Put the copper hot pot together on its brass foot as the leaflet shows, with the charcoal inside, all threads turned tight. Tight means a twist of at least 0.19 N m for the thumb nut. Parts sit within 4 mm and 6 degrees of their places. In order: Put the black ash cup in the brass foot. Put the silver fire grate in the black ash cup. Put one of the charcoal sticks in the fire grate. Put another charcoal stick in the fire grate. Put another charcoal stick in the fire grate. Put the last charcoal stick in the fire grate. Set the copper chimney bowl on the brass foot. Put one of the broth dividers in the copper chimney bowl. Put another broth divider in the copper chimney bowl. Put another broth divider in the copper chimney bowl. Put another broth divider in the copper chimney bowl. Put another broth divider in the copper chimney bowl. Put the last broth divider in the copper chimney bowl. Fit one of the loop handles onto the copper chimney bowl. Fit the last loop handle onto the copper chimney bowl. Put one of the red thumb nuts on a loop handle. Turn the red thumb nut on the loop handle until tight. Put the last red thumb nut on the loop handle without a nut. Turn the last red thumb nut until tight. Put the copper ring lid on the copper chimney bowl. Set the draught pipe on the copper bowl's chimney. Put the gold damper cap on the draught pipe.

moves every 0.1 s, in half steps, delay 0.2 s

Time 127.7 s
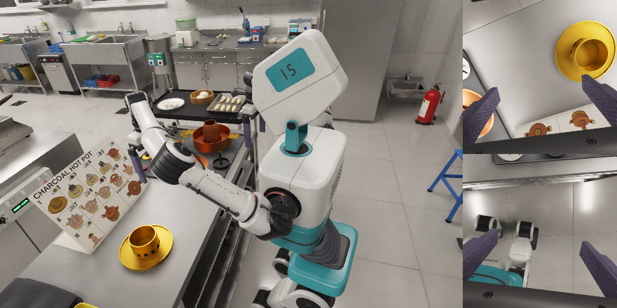C534 R514655511500600500551500586128e581591545 L422644451500600500450500414128e458590387

hold
R500496500 L500494500
R500482500e500482500 L500482500e500482500
R500464500e500464500 L500466500e500464500
R500452500e500454500 L500452500e502456501
R500450500e501456498 L500448500e501456503
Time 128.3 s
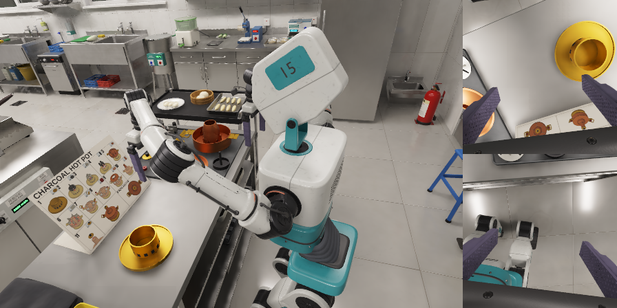C534 R514652511500600500551500586128e581590545 L422642451500600500450500414128e458589387

R500454500e501456498 L500454500e502458501
R500458500e500458500 L500460500e500460500
R500460500e500460500 L500460500e500460500
R500466500e499462502 L500466500e498460499
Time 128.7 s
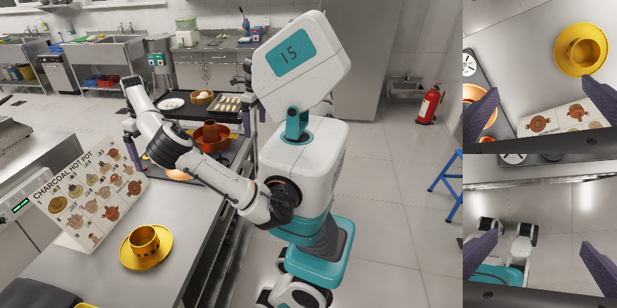C534 R514642511500600500551500586128e581580545 L422631451500600500450500414128e458579387

R500478500e498468503 L500478500e498466496
hold
L500500500
hold
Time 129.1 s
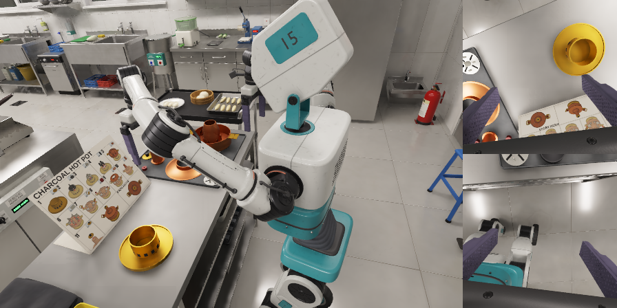C534 R514636511500600500551500586128e581572545 L422625451500600500449500414128e458571387

hold
hold
hold
L503502499502498494500
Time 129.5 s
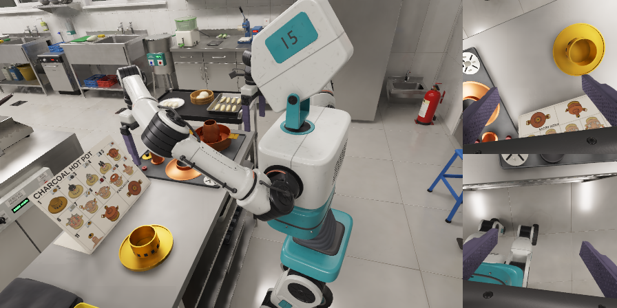C534 R514636511500600500551500586128e581572545 L422625451500600500450500414128e458571387

L511508498506494484500
L518512498511488473500
L524510497516484462500e482522480
L526506498521480454500e479526474
